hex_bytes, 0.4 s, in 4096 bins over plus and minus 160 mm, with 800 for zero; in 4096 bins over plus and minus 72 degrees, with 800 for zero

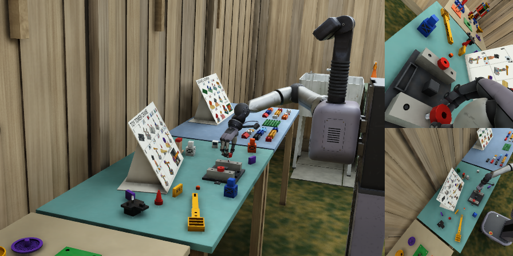R 177 575 1826, -1 100 0, -65 0 -76, 22, tips 13 20 104, 20 55 105, 5 55 105, -9 36 47. Base. Camera 651, 1 25 97, 100 -4 0

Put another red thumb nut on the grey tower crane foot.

80C7FD804800800800E8D800800800800800800800800800800800800800800800
